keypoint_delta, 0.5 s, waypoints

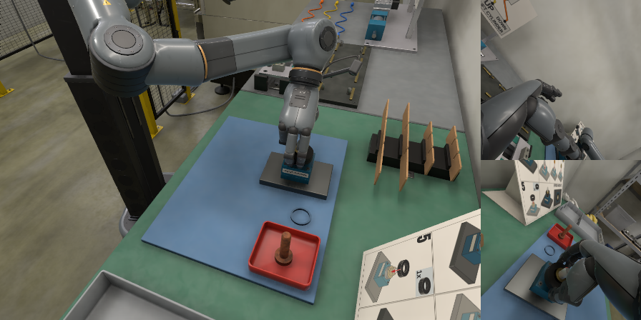R 114 429 475, 1 100 0, -37 1 -93, 49, tips 16 14 124, 27 80 125, 6 79 124, -14 43 56. L 83 225 1070, -6 -17 -98, -100 0 6, 96, tips 17 13 122, 29 -106 124, 6 -107 125, -18 -107 121. Base. Camera 1379, -2 69 72, 100 3 0

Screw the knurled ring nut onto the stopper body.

R500501499495501485502500513t503531493i499485497m500486496r500499500 L500500499 B500500500
